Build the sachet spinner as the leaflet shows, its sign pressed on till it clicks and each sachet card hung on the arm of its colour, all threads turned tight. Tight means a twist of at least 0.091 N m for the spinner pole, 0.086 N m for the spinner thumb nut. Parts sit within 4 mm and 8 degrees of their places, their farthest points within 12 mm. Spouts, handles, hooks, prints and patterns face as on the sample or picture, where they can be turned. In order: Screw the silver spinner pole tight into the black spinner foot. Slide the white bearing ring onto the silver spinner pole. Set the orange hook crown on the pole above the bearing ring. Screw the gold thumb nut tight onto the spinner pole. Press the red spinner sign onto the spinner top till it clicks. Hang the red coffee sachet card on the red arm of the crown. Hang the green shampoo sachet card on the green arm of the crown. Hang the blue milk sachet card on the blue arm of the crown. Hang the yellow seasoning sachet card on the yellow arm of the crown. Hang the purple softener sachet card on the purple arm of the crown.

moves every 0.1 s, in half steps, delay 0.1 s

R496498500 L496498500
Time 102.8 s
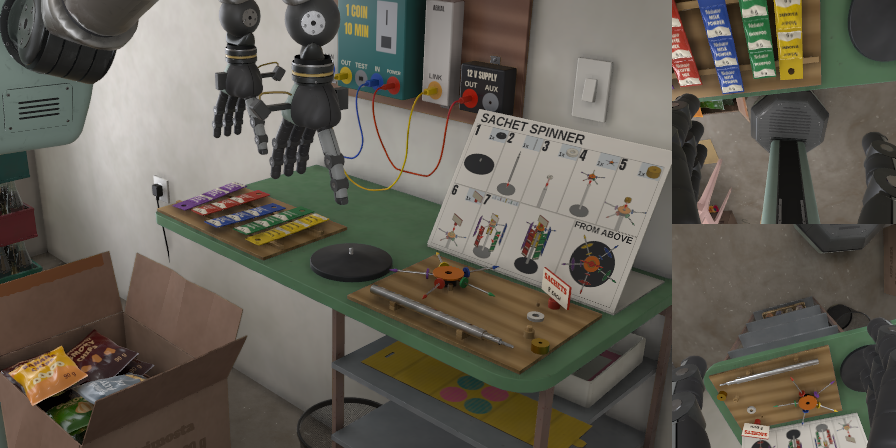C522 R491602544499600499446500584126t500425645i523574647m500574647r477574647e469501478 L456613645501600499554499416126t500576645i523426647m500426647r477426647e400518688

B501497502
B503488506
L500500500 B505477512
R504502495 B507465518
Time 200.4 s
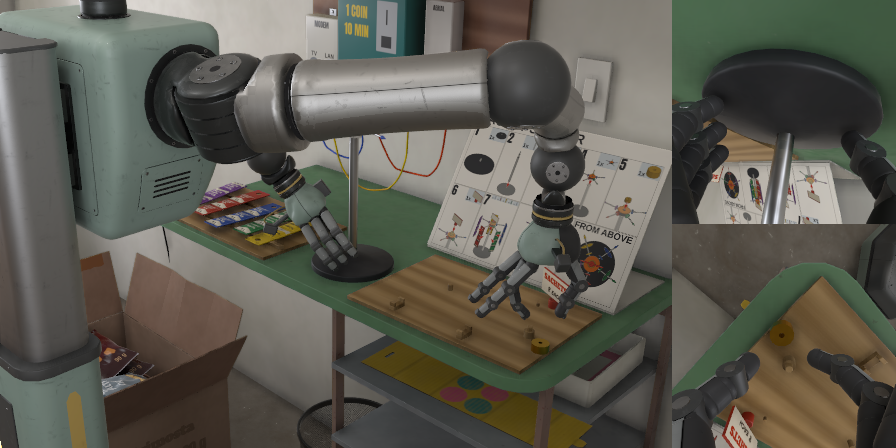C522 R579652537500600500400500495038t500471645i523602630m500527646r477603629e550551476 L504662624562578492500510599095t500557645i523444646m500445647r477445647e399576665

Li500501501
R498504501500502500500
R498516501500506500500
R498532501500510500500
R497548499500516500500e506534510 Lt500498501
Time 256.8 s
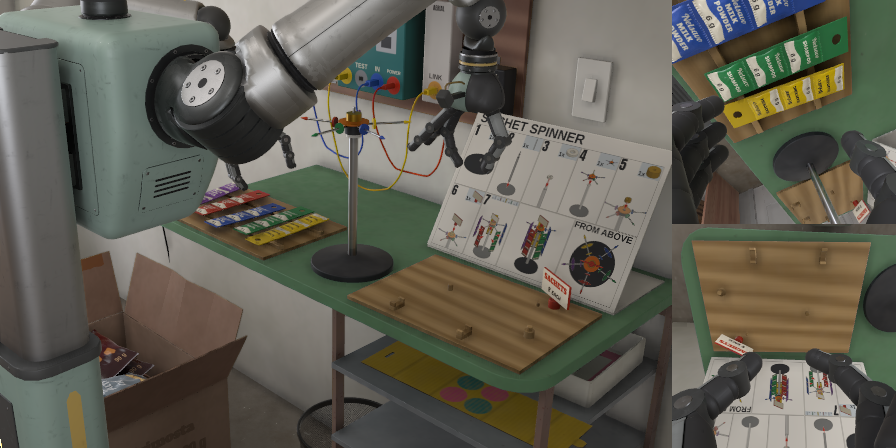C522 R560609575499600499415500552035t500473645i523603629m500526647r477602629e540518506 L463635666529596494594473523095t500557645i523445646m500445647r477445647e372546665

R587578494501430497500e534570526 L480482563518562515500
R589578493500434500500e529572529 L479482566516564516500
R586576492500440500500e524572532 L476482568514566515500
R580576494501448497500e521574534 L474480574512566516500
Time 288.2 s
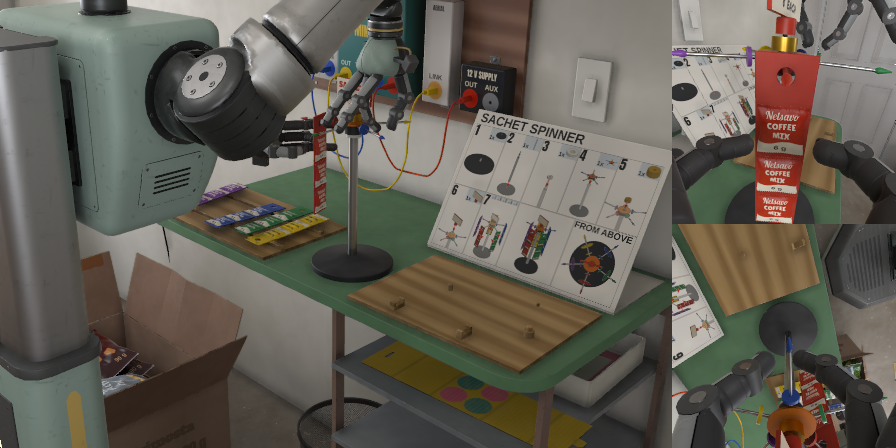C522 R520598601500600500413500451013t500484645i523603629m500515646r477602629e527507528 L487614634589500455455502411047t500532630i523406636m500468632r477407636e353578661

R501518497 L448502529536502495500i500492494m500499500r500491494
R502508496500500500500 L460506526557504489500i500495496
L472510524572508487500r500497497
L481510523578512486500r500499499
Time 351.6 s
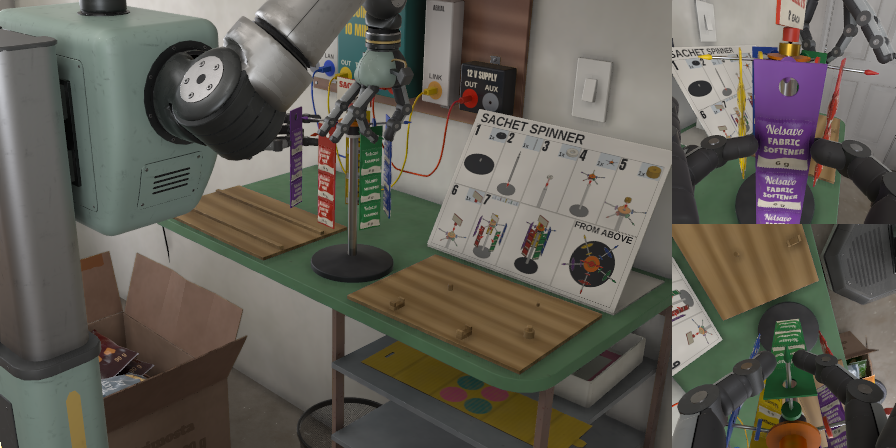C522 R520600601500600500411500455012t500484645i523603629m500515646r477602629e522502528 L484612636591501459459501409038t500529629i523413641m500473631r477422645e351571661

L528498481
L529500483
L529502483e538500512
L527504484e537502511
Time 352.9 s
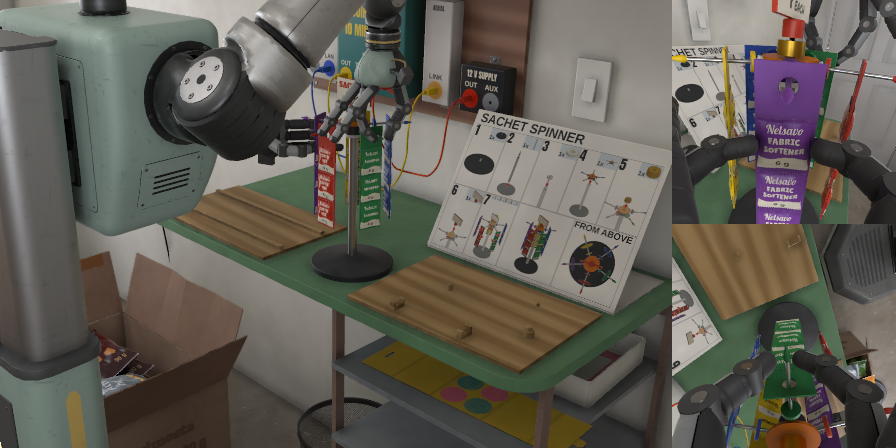C522 R520600601500600500411500455012t500484645i523603629m500515646r477602629e522502528 L494613631591501459459501409038t500529629i523413641m500473631r477422645e362573665

hold
hold
hold
L497498499
hold
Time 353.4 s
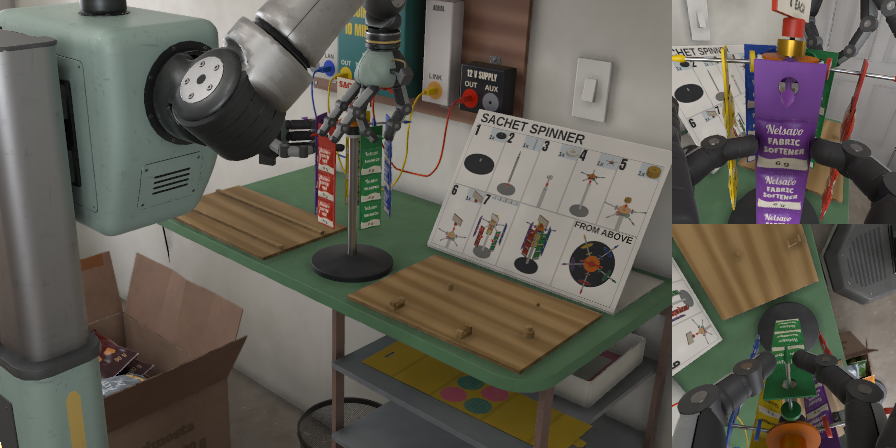C522 R520600601500600500411500455012t500484645i523603629m500515646r477602629e522502528 L494613631591501459459501409038t500529629i523413641m500473631r477422645e362573665

hold
hold
R501490497 Lt500497499m500505498
R498482497500502500500 Lt500499500m500501500
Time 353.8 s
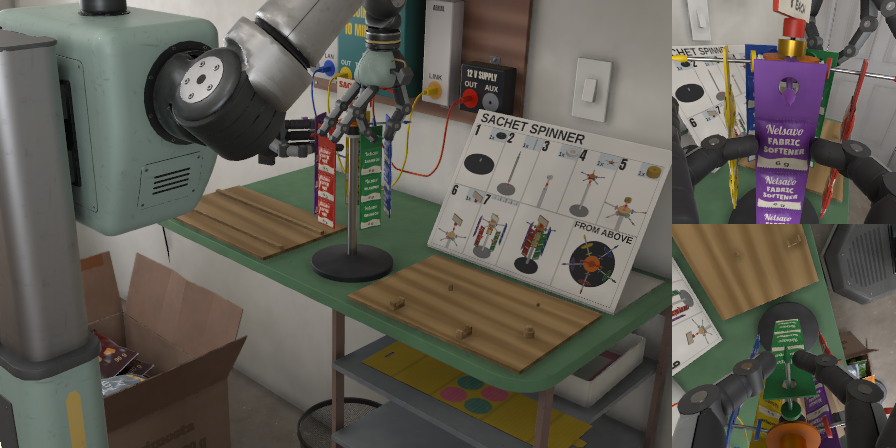C522 R520600601500600500411500455012t500484645i523603629m500515646r477602629e522502528 L494613632591501459459501409038t500529629i523413641m500473631r477422645e361573665

R490470495500512500500 L498498497t500501500m500499500
R479464489500524500500
R462474488500544500500 L493498500t500502500m500498500
R447488485500564500500 L486498504t500503500i500496497m500497500r500493497
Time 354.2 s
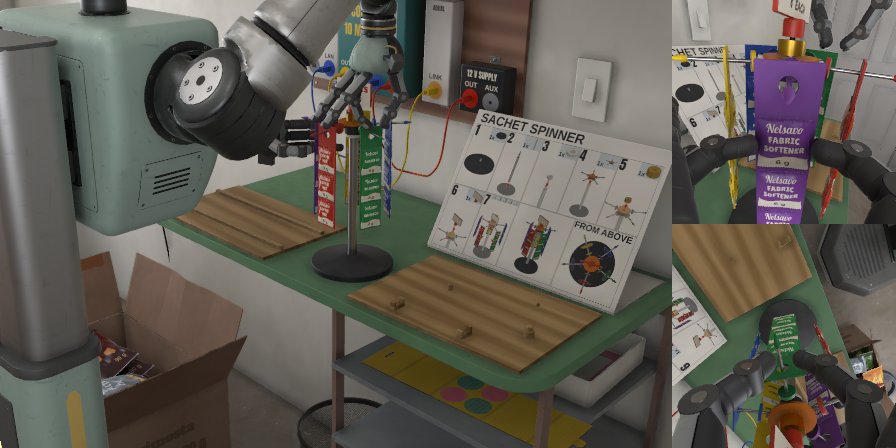C522 R515594600500600500404500473012t500484645i523603629m500515646r477602629e521500526 L493613632591501459459501409040t500530629i523413641m500472631r477422645e361572664

R443498490500572500500e502506508 L474498511t500506503i500492494m500494503r500484492
R441500498501574502500e499506517 L463498515t500505502i500488491m500494503r500485492
R440500508501576502500 L459498517i500490492r500487491
R442498516501574502500 L461500516499502498500t500502501i500492494r500490492
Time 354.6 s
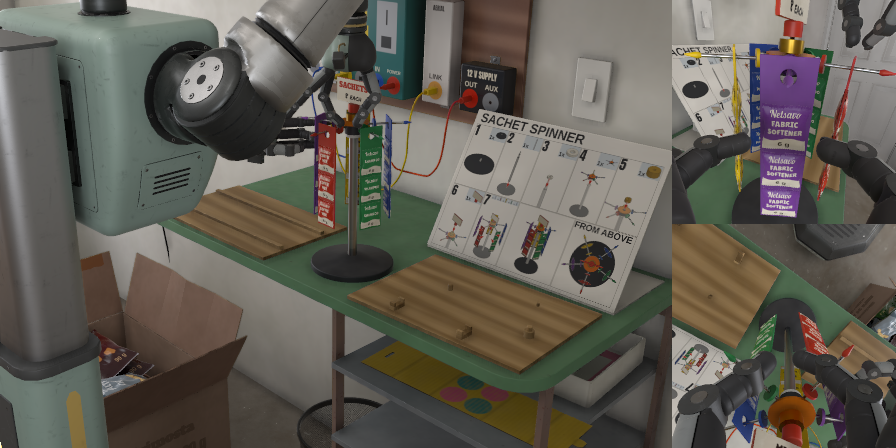C522 R502593600500600500404500528012t500484645i523603629m500515646r477602629e521502528 L486613635591501459459501409051t500535631i523403634m500466634r477407637e354571662

R446500523500572500500 L471500510i500495496r500491493
R454506525500568500500 L483500506
R470522516501548502500 L491500501499500498500
R487534505501524502500e503518521 Lr500499499
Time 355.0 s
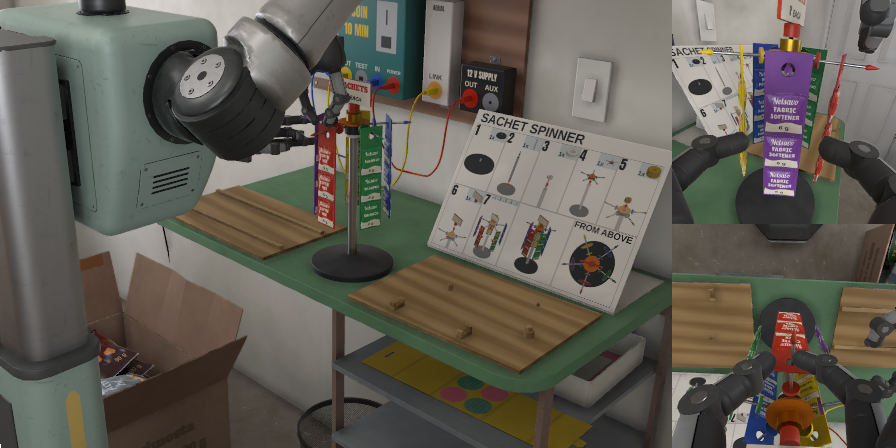C522 R492595606500600500428500569012t500484645i523603629m500515646r477602629e520506537 L481613638591500458458500409052t500536632i523397629m500466634r477398630e350571661

R497530499
R498518497
hold
Lr500498498
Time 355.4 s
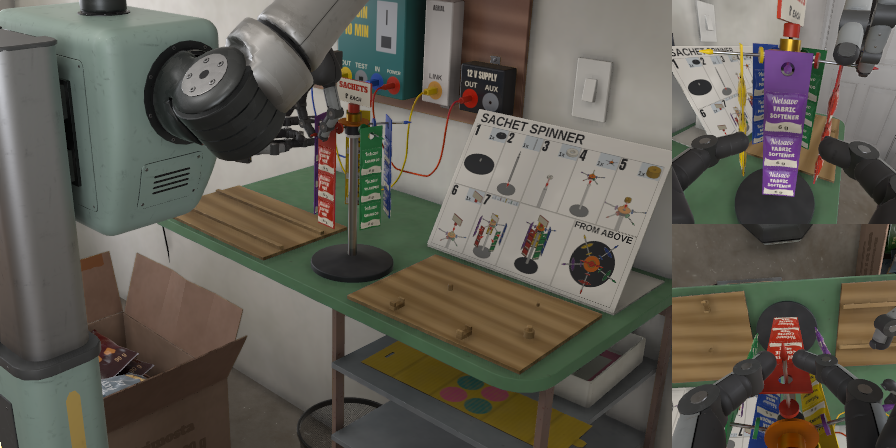C522 R492600606500600500430500571012t500484645i523603629m500515646r477602629e521507539 L481613637591500458458500409052t500536632i523397629m500466634r477399631e350571661

R501498497
L501498497
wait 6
L502498496
hold
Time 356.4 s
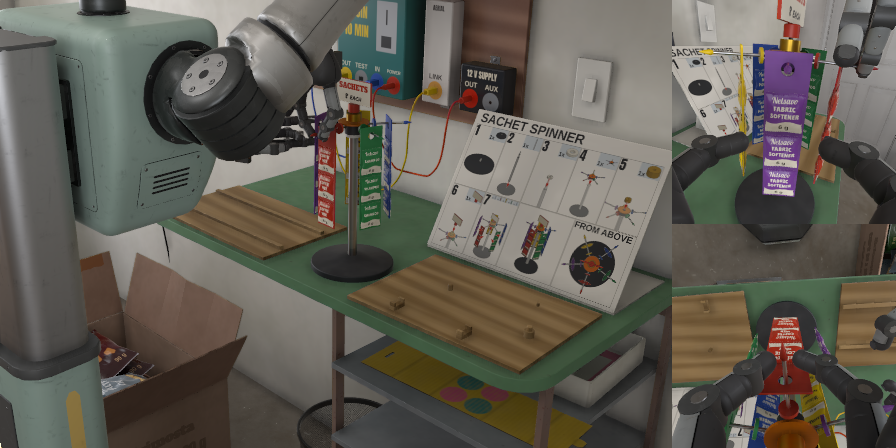C522 R492600606500600500430500571012t500484645i523603629m500515646r477602629e521507539 L481613637591500458458500409052t500536632i523397629m500466634r477399631e350571661

R501498495500498500500
R503498493500496500500
R503500493500496500500
R503500493500494500500
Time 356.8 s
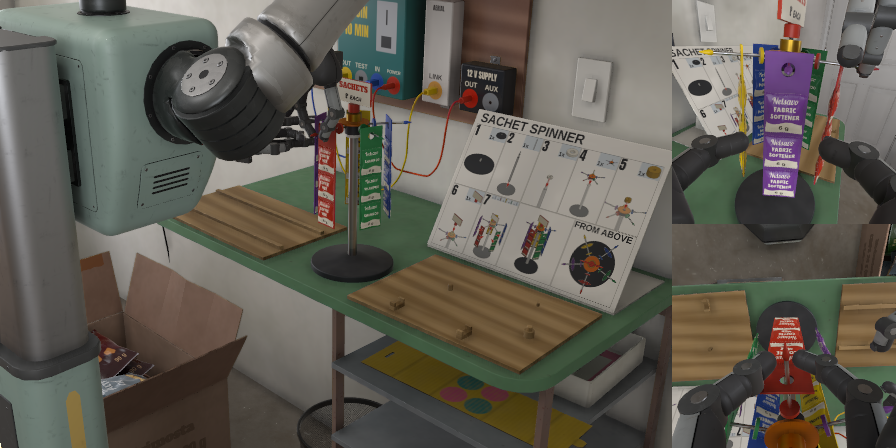C522 R492600605500600500428500570012t500484645i523603629m500515646r477602629e521507538 L481613637591500458458500409052t500536632i523397629m500466634r477399631e350571661

R505498492500490500500
R508498490500488500500
R510498489502488499500
R509500488502486499500
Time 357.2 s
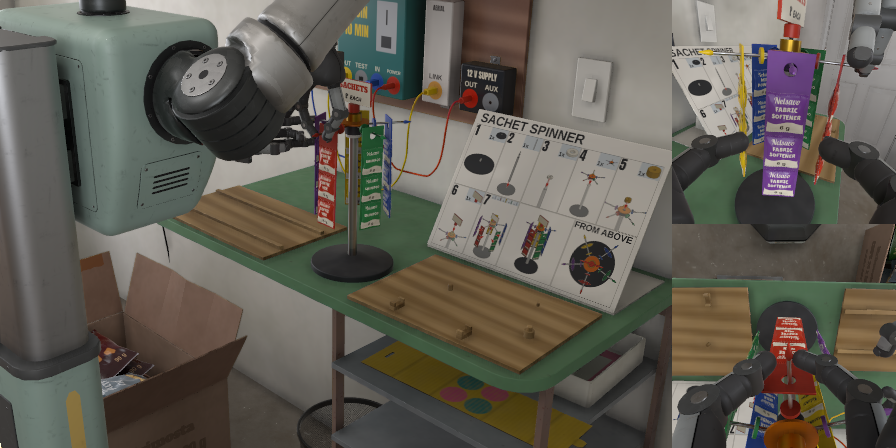C522 R494600604500600500423500564012t500484645i523603629m500515646r477602629e522507536 L481613637591500458458500409052t500536632i523397629m500466634r477399631e350571661

R509500488500482500500
R512498488500480500500
R514498489500480500500
R516498488500480500500
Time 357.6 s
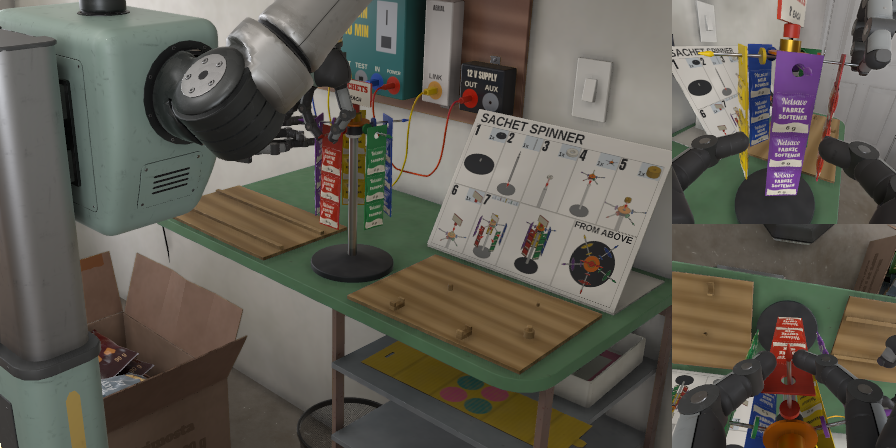C522 R497600602500600500414500552012t500484645i523603629m500515646r477602629e523506534 L481613637591500458458500409052t500536632i523397629m500466634r477399631e350571661

R516498488500478500500
R516498488500478500500
R516498488500478500500
R517500490500478500500
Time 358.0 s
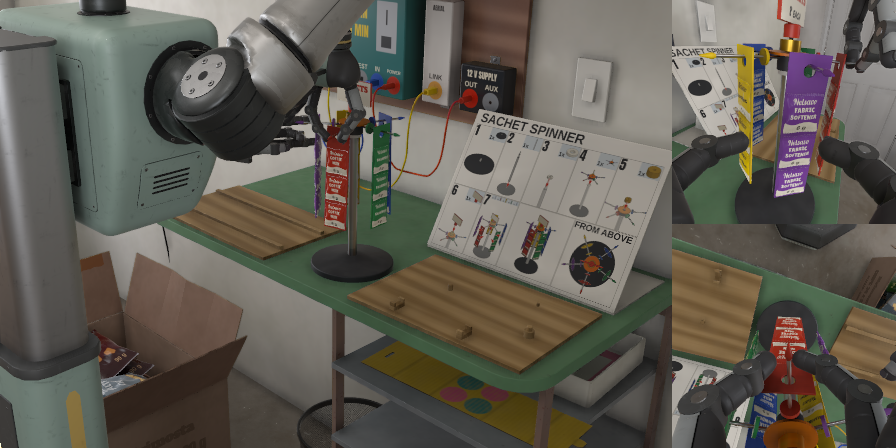C522 R500600600500600500407500537012t500484645i523603629m500515646r477602629e524506531 L481613637591500458458500409052t500536632i523397629m500466634r477399631e350571661

R518500491500476500500e498494492
R518498491500476500500
R518498491500478500500
R519498493500478500500
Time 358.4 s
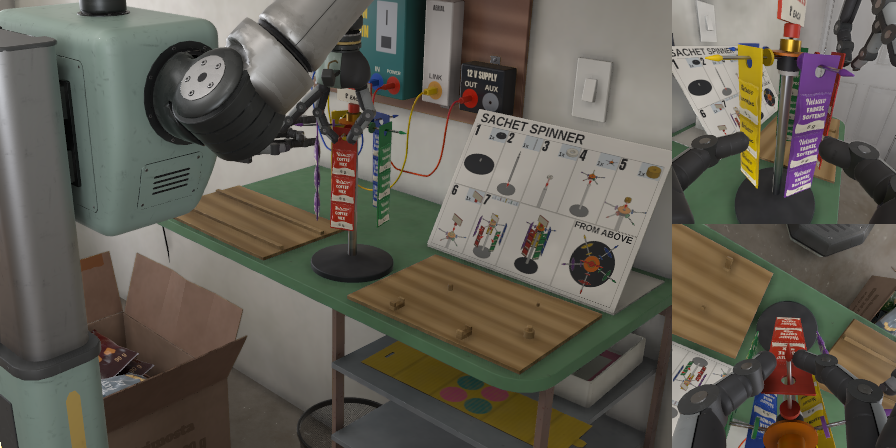C522 R504600599500600500402500520012t500484645i523603629m500515646r477602629e524505529 L481613637591500458458500409052t500536632i523397629m500466634r477399631e350571661

R520498495500478500500
R519498496499478498500
R517498497499478498500
R517500497500476500500 L498498497
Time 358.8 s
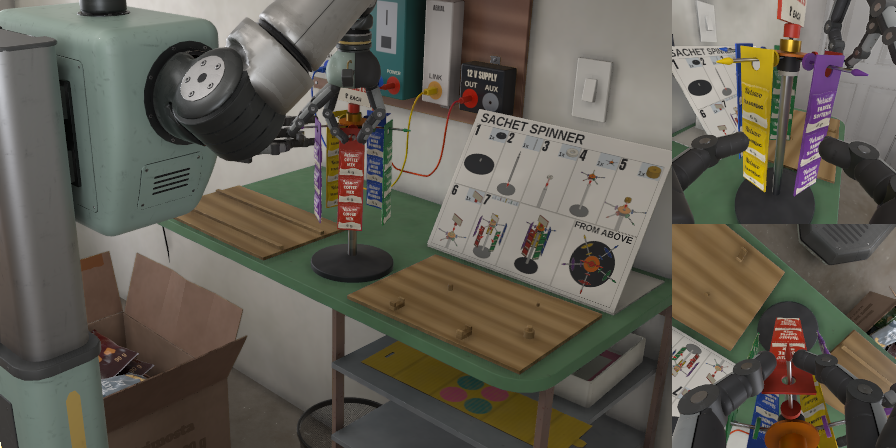C522 R508600599500600499400500502012t500484645i523603629m500515646r477602629e524504528 L481613637591500458458500409052t500536632i523397629m500466634r477399631e350571661

R519500496502478499500
R520498498502478499500
R520498498500478500500
R519498500500478500500
